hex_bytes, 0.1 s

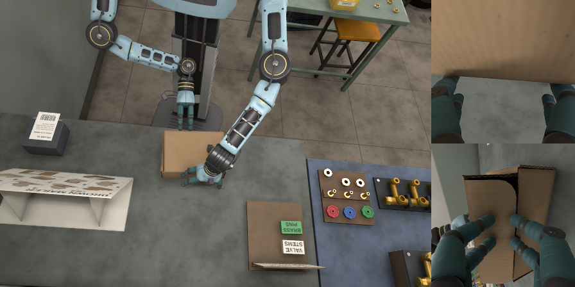R -1 957 546, 4 45 -89, -2 90 45, 18, tips 19 -18 131, 19 16 131, -19 17 131, -19 -18 131. L 69 1008 358, -18 98 2, 98 17 3, 112, tips 19 66 131, 19 -66 131, -19 -66 131, -19 66 131. Base. Camera 1062, 10 89 45, 99 -12 0

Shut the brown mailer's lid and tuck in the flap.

8037DD8148288027F7DD1800800800800811800800800800800800800800800800800800800000800800800800800800800800800800800800800800800
